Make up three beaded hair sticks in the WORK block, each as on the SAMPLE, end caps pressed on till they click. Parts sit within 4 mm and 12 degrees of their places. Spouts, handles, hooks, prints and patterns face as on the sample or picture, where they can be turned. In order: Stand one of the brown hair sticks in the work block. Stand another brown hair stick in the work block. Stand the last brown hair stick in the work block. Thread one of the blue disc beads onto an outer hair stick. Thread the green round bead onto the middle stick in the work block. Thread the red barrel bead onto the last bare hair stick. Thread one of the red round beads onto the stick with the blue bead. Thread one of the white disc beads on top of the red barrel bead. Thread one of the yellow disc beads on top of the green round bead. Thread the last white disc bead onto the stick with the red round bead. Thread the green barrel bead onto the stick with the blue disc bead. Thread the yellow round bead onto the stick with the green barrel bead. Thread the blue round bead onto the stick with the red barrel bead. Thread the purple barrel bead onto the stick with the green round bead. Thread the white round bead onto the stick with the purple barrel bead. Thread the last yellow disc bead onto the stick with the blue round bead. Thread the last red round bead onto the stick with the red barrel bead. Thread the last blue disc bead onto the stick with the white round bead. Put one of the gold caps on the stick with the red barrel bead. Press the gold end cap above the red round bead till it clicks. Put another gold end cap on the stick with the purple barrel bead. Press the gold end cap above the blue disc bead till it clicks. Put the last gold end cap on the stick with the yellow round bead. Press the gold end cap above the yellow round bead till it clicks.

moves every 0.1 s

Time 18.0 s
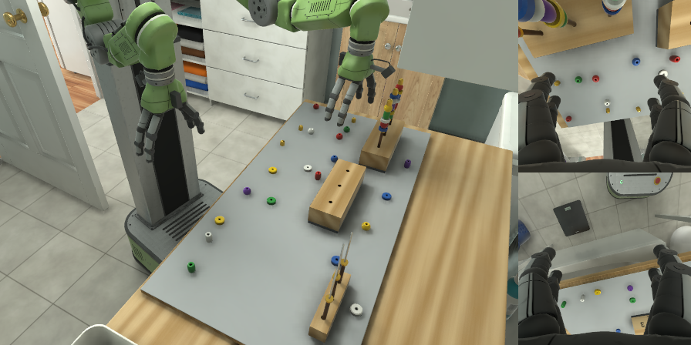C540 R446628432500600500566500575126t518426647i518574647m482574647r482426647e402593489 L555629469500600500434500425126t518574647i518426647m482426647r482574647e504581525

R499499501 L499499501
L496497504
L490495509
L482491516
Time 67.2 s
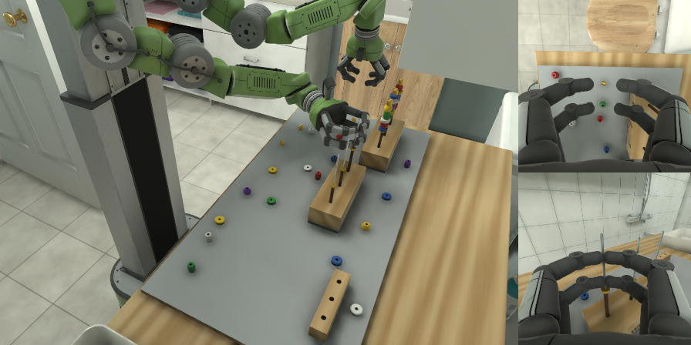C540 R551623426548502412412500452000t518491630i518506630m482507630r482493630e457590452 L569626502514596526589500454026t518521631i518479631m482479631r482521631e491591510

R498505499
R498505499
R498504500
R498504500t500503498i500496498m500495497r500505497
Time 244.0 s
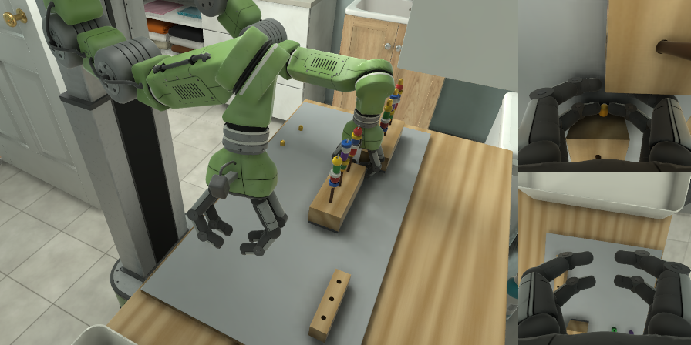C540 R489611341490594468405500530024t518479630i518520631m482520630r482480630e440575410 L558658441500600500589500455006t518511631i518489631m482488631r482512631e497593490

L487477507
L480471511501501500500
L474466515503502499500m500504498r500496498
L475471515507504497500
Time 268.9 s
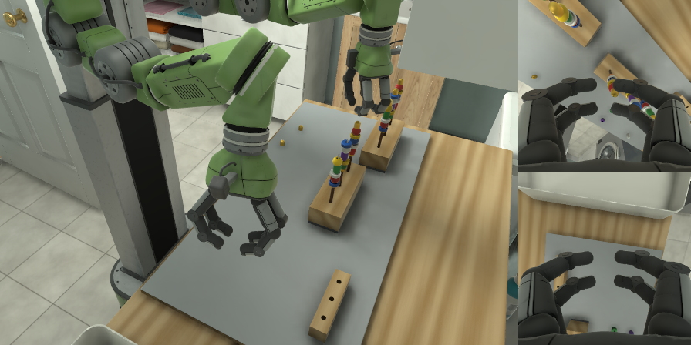C540 R489611341490594468405500530024t518479630i518520631m482520630r482480630e440575410 L552608435504600501522500402018t518517630i518483630m482483631r482517631e495566486

L483511548502484495500
L482515548503483495500
L483520546503483495500
L484523543504484495500
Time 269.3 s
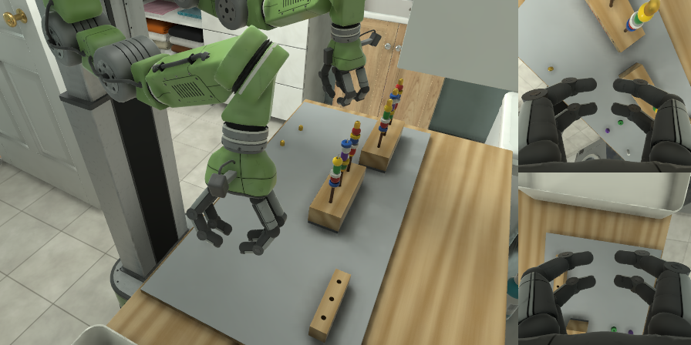C540 R489611341490594468405500530024t518479630i518520631m482520630r482480630e440575410 L545614455512599505545499411018t518517630i518483630m482483631r482517631e482576500

L484527541504484495500
L485529540505484495500
L485532538505483496500
L485534537505483496500
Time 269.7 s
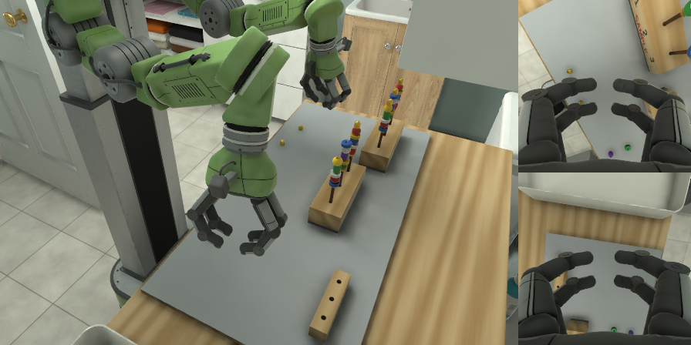C540 R489611341490594468405500530024t518479630i518520631m482520630r482480630e440575410 L538627472517598514565500424018t518517630i518483630m482483631r482517631e471585511

L485535535505484496500
L486535534505484496500
L486534533505484496500
L487532531505485497500
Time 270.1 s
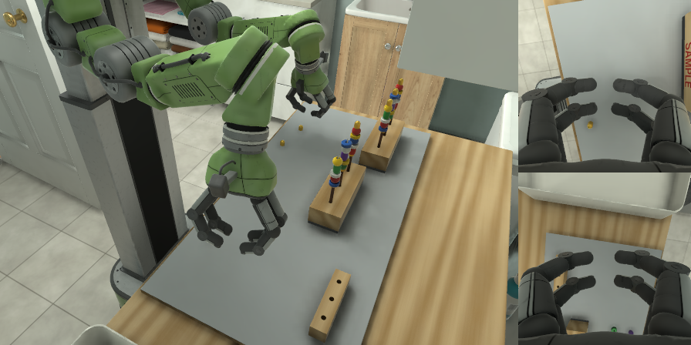C540 R489611341490594468405500530024t518479630i518520631m482520630r482480630e440575410 L532642487518595525582500442018t518517630i518483630m482483631r482517631e461593519

L489525524504488497500
L492518517503492498500
L496509509502496499500
hold
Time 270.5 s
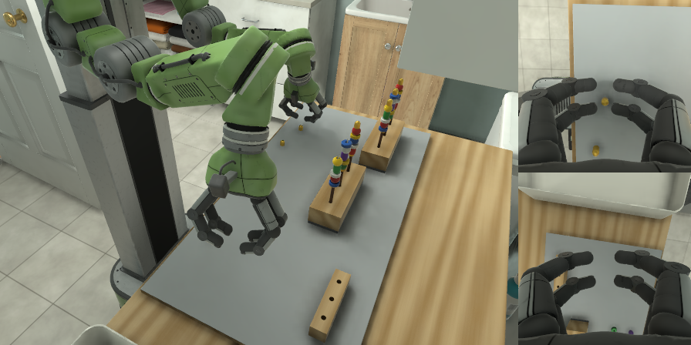C540 R489611341490594468405500530024t518479630i518520631m482520630r482480630e440575410 L529650495517594531588500453018t518517630i518483630m482483631r482517631e457596522

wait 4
L499500500
hold
hold
hold
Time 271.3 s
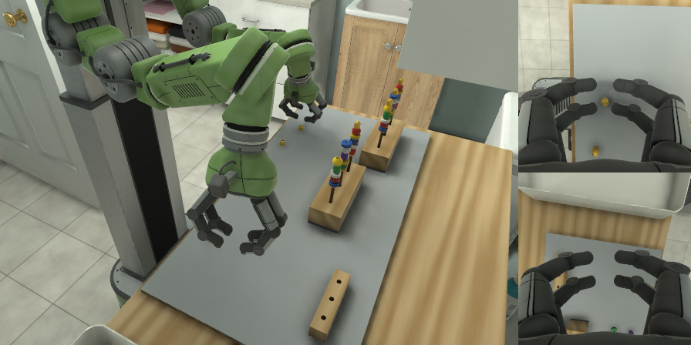C540 R489611341490594468405500530024t518479630i518520631m482520630r482480630e440575410 L529650495517593532589500454018t518517630i518483630m482483631r482517631e458596522

L500505500
L500511499
L500513500
L500513500
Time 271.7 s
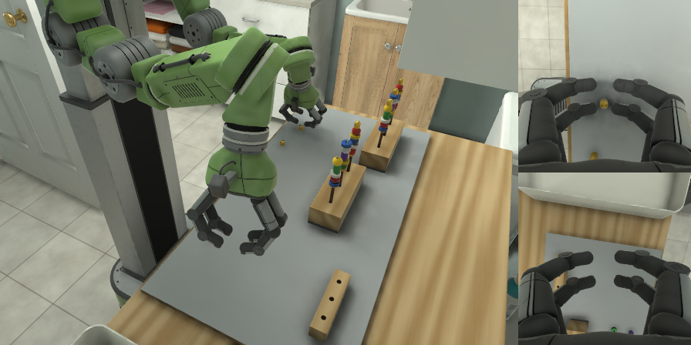C540 R489611341490594468405500530024t518479630i518520631m482520630r482480630e440575410 L529655494517593532589500454018t518517630i518483630m482483631r482517631e458597522

L499512500
L499510501
L499505501
hold
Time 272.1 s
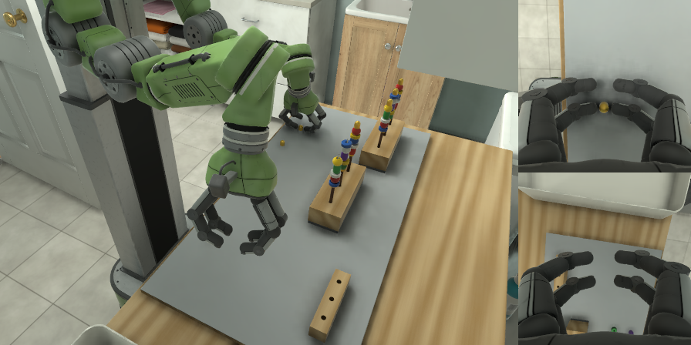C540 R489611341490594468405500530024t518479630i518520631m482520630r482480630e440575410 L529658494517593532589500454018t518517630i518483630m482483631r482517631e458599522

hold
Lt500497500i500503500m500503500r500497500
Lt500495500i500505500m500505500r500495500
Lt500495500m500505500r500495500
Lt500498499i500504498m500504498r500496498
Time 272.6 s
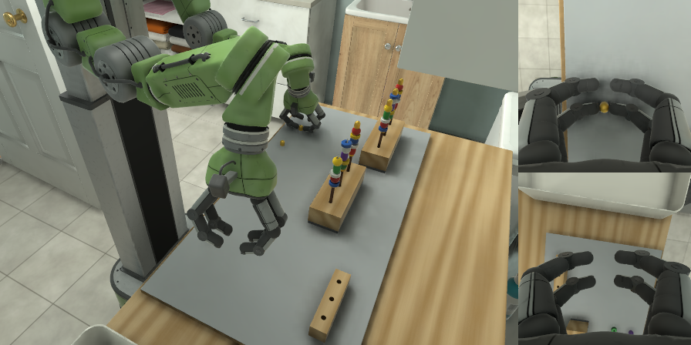C540 R489611341490594468405500530024t518479630i518520631m482520630r482480630e440575410 L529658494517593532589500454010t518513630i518486630m482486631r482513631e458599522

Lt500493495i500512493m500513492r500487492
Lt500488491i500519486m500520485r500479485
Lt500489493i500517489m500520486r500479486
Lt500495498i500509495m500517490r500483489
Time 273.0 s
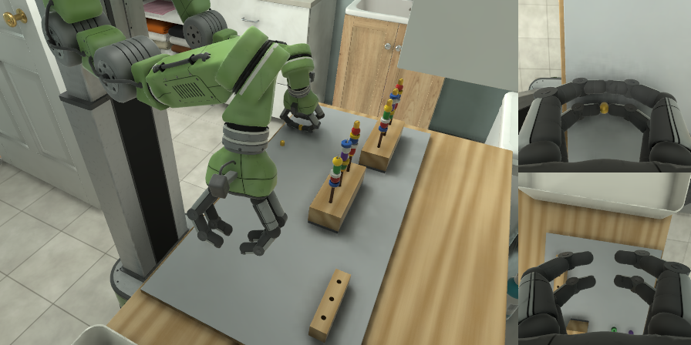C540 R489611341490594468405500530024t518479630i518520631m482520630r482480630e440575410 L529658494517593532589500454000t518507626i518495625m482488629r482512629e458599522

Lt500505505i500494505m500500502r500500501
Lt500506505i500493505r500500502
Lt500505503i500493504m500501502
Lt500502501
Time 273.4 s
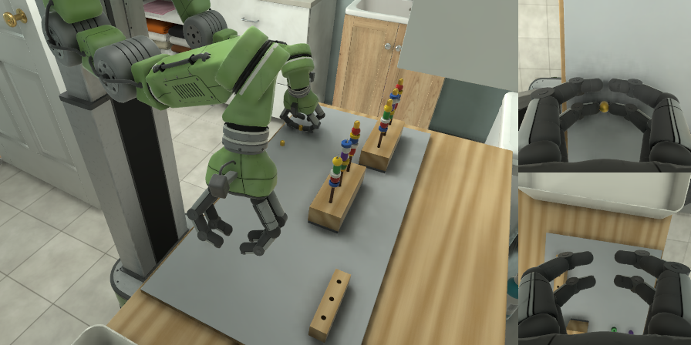C540 R489611341490594468405500530024t518479630i518520631m482520630r482480630e440575410 L529658494517593532589500454005t518511630i518490630m482487631r482513631e458598522

hold
Lt500499500i500500501r500498499
Lm500502499r500497499
L500501501i500501500m500503499
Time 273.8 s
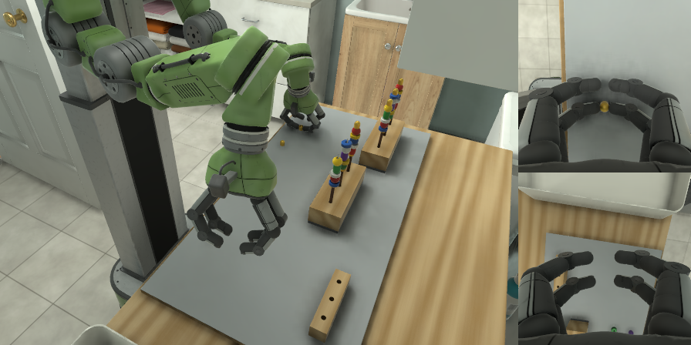C540 R489611341490594468405500530024t518479630i518520631m482520630r482480630e440575410 L529658494517593532589500454007t518511631i518488631m482487632r482513632e458598522

hold
L499501501m500503499r500497499
hold
Lm500503498r500496498
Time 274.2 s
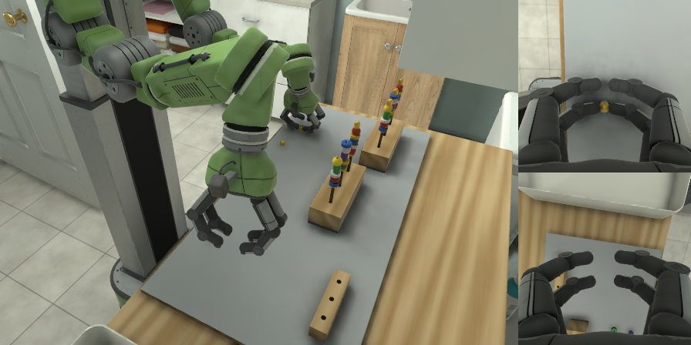C540 R489611341490594468405500530024t518479630i518520631m482520630r482480630e440575410 L529658494517593532589500454007t518511630i518489631m482488631r482513631e458599522

hold
hold
hold
Lm500504499
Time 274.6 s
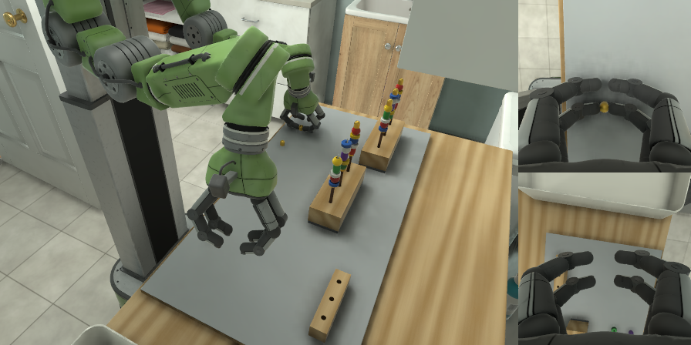C540 R489611341490594468405500530024t518479630i518520631m482520630r482480630e440575410 L529658494517593532589500454007t518511631i518489631m482488631r482512631e458599522

hold
L499494501r500496498
L499485500
L499475492
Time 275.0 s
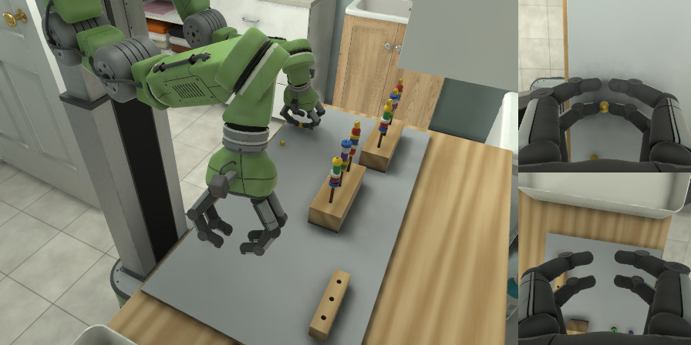C540 R489611341490594468405500530024t518479630i518520631m482520630r482480630e440575410 L529654494517593532589500454006t518511631i518489631m482487631r482512631e458598522

L498469483m500505498r500495498
L496467472
L495467463m500505497
L495467457
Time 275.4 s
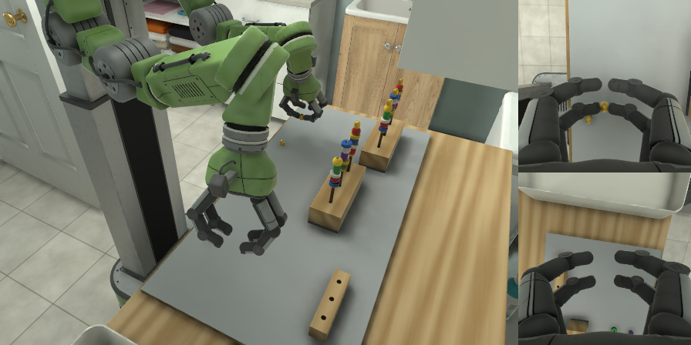C540 R489611341490594468405500530024t518479630i518520631m482520630r482480630e440575410 L528640480517593532589500454006t518511631i518489631m482488631r482512631e463593517

L496469456
L499470456
L502471456
L505472456m500505497r500494497
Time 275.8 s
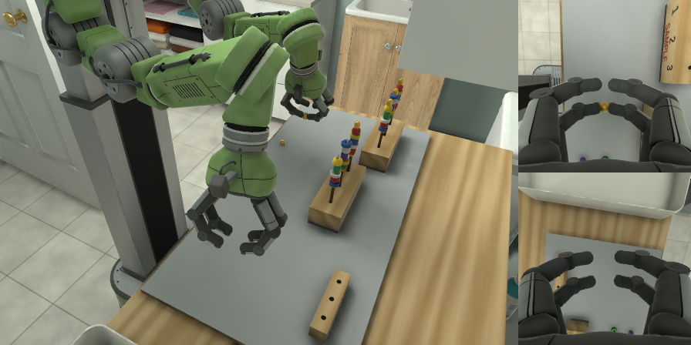C540 R489611341490594468405500530024t518479630i518520631m482520630r482480630e440575410 L528627460517593532589500454006t518511631i518489631m482488631r482512631e472584504

L508473456
L512474456
L515475456
L517476456
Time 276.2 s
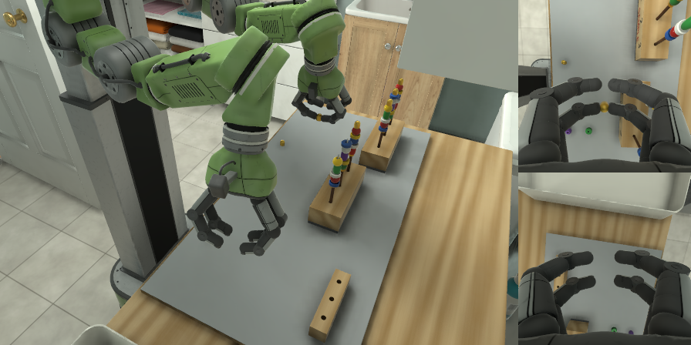C540 R489611341490594468405500530024t518479630i518520631m482520630r482480630e440575410 L534616440517593533589500454006t518511631i518489631m482488631r482512631e481573487

L517477457m500506497
L517479456
L518482457
L515491466
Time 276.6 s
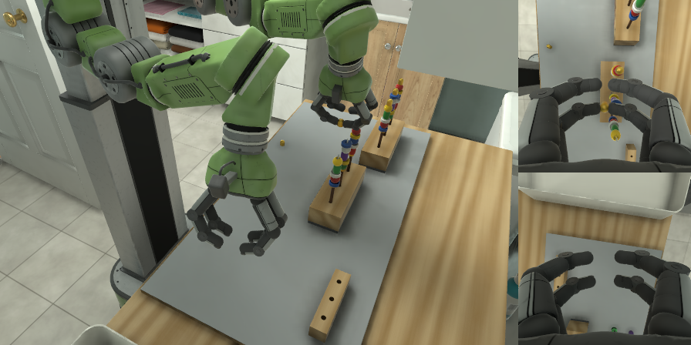C540 R489611341490594468405500530024t518479630i518520631m482520630r482480630e440575410 L542608421516593533589501454006t518511631i518489631m482488631r482512631e491562468

L510501477r500493497
L505504489
hold
hold
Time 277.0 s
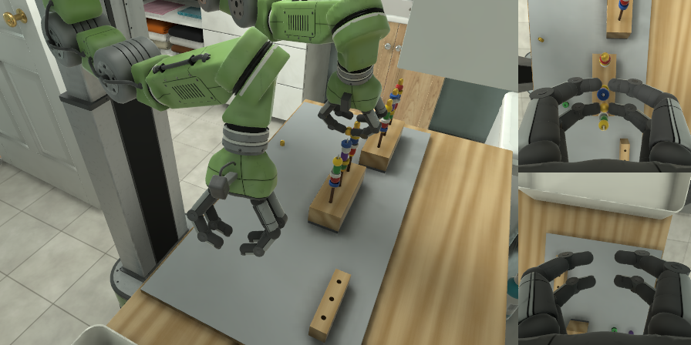C540 R489611341490594468405500530024t518479630i518520631m482520630r482480630e440575410 L544609416517593532589500454006t518511631i518489631m482488631r482512631e494560462

hold
Lr500493496
Lm500507497
L500501502
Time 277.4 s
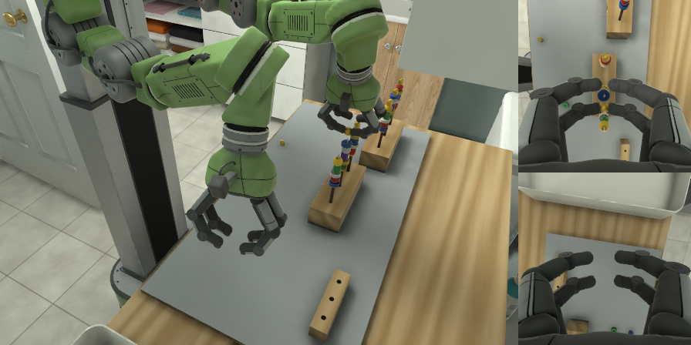C540 R489611341490594468405500530024t518479630i518520631m482520630r482480630e440575410 L544609416517593532589500454006t518511631i518489631m482488631r482512631e494561462

L501504505
L502506507
L502507507e502503502
L501507506e501501501
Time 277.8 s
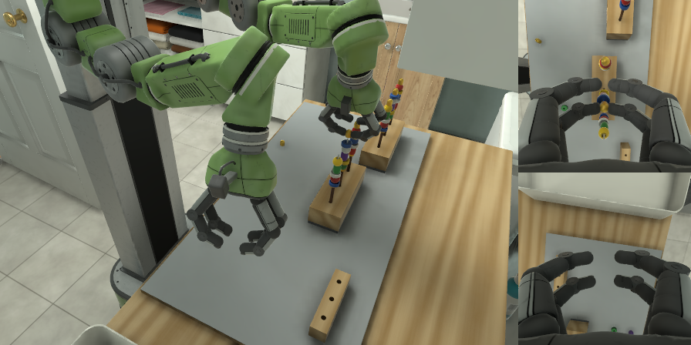C540 R489611341490594468405500530024t518479630i518520631m482520630r482480630e440575410 L544611418517593532589500454006t518511631i518489631m482488631r482512631e494563464

L500505504e501502500
L499505502e501504499
L499505501e501504498
L499504501e501502499
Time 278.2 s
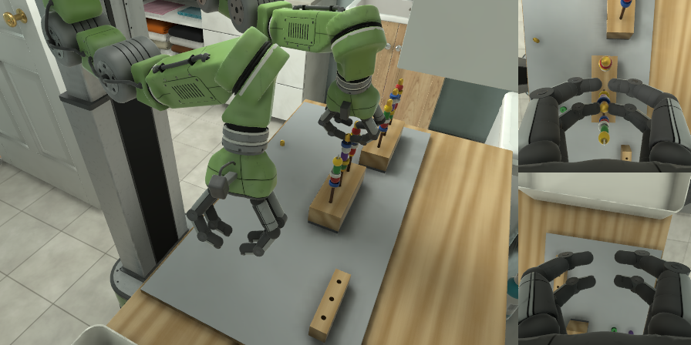C540 R489611341490594468405500530024t518479630i518520631m482520630r482480630e440575410 L545614418517593532589500454006t518511631i518489631m482488631r482512631e494564464

L500502502m500508497
hold
hold
L499499502
